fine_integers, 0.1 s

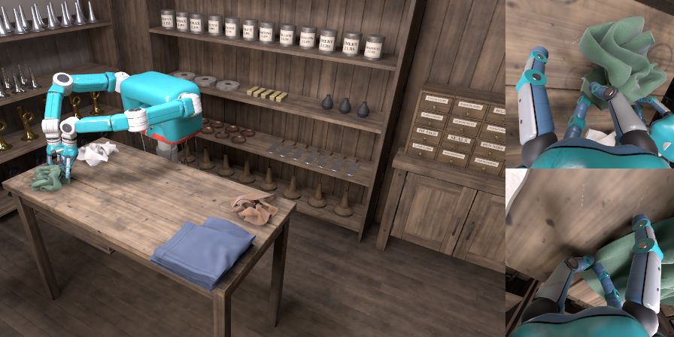R 559 -176 812, 7 1 -100, 98 17 7, 0, tips 0 0 122, 76 0 121, 0 13 122, -75 0 122. L 604 0 883, 24 -14 -96, 85 -45 27, 0, tips 0 8 126, 76 0 122, 0 -5 128, -76 0 122. Base. Camera 1314 1552 1774, -71 -50 -50, -59 81 3
55894,-17598,81164,19925,23606,806,45,0,-42,12207,7645,0,12148,0,1343,12151,-7541,0,12206,60366,-7,88336,24745,14945,1917,0,0,785,12553,7551,0,12169,0,-537,12754,-7591,0,12171,0,0,0

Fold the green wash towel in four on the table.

55762,-17676,81205,19946,23650,690,0,0,2282,10265,7646,0,12119,0,-1970,9597,-7504,0,12230,60299,227,88674,24640,15150,2114,0,0,-2376,10084,7550,0,12167,0,4078,8684,-7628,0,12168,0,0,0
